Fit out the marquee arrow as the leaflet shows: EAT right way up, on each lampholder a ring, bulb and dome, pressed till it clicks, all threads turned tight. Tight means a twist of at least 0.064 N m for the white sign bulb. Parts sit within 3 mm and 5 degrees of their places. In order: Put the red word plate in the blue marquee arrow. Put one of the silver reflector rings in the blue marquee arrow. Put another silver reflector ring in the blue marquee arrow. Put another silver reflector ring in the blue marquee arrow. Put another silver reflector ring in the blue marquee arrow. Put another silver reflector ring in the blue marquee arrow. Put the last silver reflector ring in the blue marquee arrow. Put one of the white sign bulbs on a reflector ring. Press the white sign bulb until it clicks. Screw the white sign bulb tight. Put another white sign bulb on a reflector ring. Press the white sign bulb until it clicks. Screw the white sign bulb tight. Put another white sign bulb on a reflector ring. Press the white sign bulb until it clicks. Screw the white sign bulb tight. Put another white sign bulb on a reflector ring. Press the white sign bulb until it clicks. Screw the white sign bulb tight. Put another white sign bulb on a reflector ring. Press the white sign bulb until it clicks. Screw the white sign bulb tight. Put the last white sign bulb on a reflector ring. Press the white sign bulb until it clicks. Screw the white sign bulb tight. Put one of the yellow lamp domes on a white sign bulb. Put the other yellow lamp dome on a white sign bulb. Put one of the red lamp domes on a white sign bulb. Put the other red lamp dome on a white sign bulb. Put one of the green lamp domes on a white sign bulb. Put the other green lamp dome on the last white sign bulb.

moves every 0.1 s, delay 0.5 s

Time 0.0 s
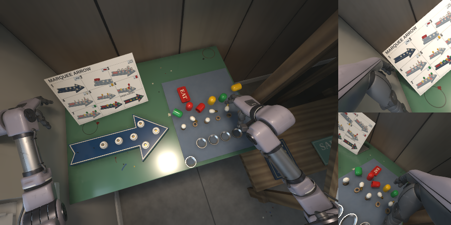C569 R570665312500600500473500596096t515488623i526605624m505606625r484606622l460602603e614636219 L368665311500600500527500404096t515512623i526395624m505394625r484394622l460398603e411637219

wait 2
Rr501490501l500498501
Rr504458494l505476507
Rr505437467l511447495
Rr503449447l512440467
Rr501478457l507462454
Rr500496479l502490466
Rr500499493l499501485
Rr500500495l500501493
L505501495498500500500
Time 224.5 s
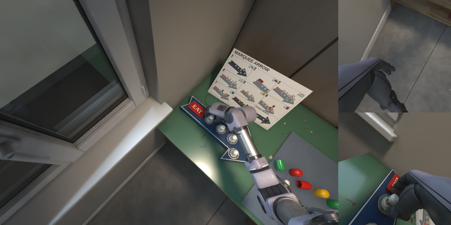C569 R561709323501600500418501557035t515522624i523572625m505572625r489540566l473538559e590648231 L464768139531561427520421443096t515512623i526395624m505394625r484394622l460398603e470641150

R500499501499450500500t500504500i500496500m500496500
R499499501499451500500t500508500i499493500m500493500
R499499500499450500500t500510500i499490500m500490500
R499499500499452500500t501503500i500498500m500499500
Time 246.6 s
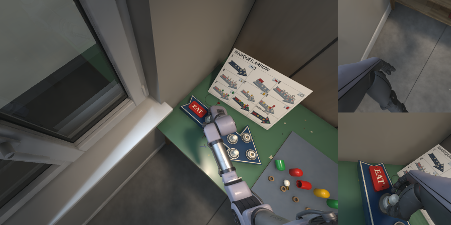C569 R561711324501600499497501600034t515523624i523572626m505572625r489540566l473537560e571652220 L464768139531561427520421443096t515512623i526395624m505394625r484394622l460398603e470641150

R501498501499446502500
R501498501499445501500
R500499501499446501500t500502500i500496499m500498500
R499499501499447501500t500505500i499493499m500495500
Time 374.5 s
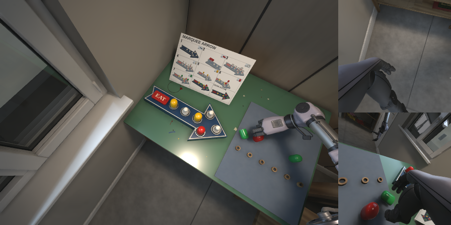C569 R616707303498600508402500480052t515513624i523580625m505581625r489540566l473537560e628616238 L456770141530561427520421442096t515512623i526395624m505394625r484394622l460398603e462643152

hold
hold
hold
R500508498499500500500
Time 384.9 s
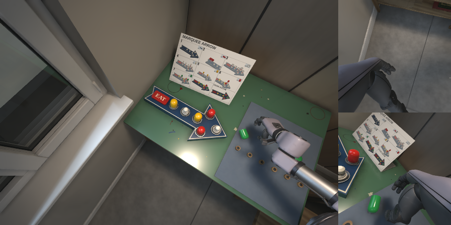C569 R609698302500600500512500599053t514513624i524581626m505581625r489540566l473538559e631611210 L457770141531561427520421443096t515512623i526395624m505394625r484394622l460398603e462644152

R531505483500519500500
R531506482500519500500
R531506482500519500500
R531507482500519500500
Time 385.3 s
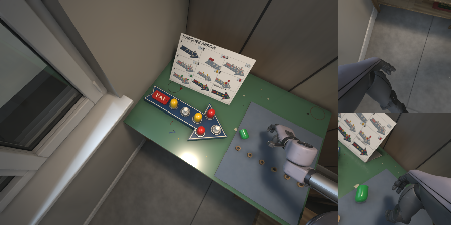C569 R622700295500600500539500592053t514513624i524581626m505581625r489540566l473538559e636602211 L457770141531561427520421442096t515512623i526395624m505394625r484394622l460398603e462644152

R531507483500518499500
R530509483499518499500
R530510483499519500500
R531511482500519500500
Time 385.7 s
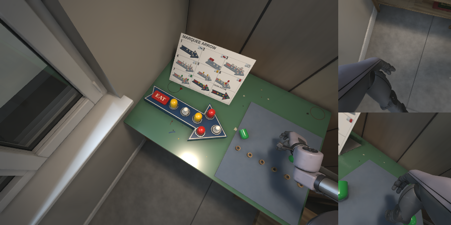C569 R635702287500600500563500577053t514513624i524581626m505581625r489540566l473538559e638597211 L457770141531561427520421442096t515512623i526395624m505394625r484394622l460398603e462644152

R530511483500518499500
R528512484500517500500
R524511487500515500500
R517509491500510499500
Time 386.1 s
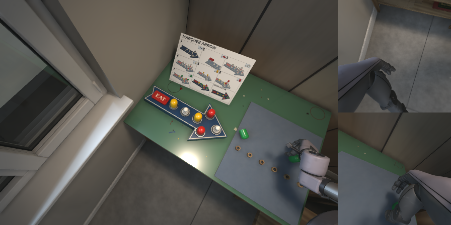C569 R649705280500600500582500557053t514513624i524581626m505581625r489540566l473538559e638597210 L457770141530561427520421442096t515512623i526395624m505394625r484394622l460398603e462644152

R509507495499506499500
R503505497
R501503500
hold
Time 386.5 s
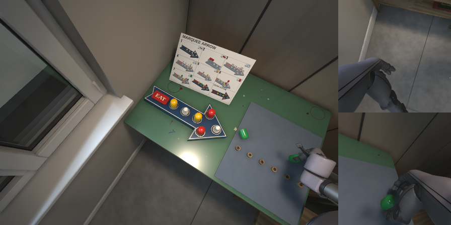C569 R662710273500600500595500533053t514513624i524581626m505581625r489540566l473538559e636602208 L456770141530561427520421442096t515512623i526395624m505394625r484394622l460398603e462643152

hold
hold
R500507501
R499514503501500500500
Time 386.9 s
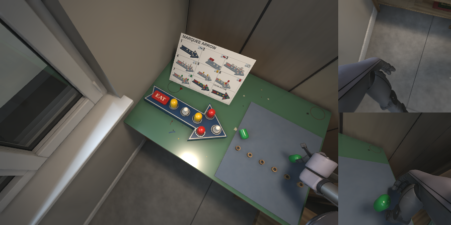C569 R667713270500600500598500522053t514513624i524581626m505581625r489540566l473538559e633607207 L456770141530561427520421442096t515512623i526395624m505394625r484394622l460398603e462643152

R498520505
R498521506t501502501i500498500m500498500
R498517505t501506501i500495500m500495500
R499510503t500509500i499492500m500491500
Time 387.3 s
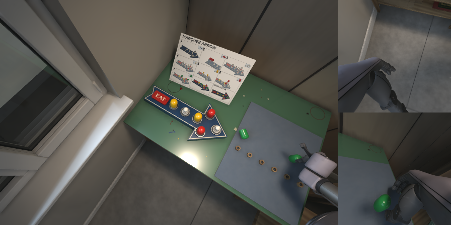C569 R667714270500600499597500522053t514513624i524581626m505581625r489540566l473538559e633608207 L457770141530561427520421442096t515512623i526395624m505394625r484394622l460398603e462644152

R500504501t500511500i499490500m500490500
Rt500511500i499489500m500489500
Rt500505499i500497499m500497499
Rt502518495i500493498m500492496r500500497l500500498
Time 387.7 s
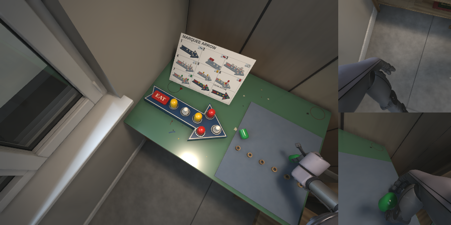C569 R666721272500600500597500522052t515513624i524580626m505580625r489540566l473538559e626619207 L457770141530561427520421442096t515512623i526395624m505394625r484394622l460398603e462643152

Rt503531489i499488496m500487494
Rt503528491i499488497r500500497l500500497
Rt501520494i499491497m500489496r500500497
Rl500500498
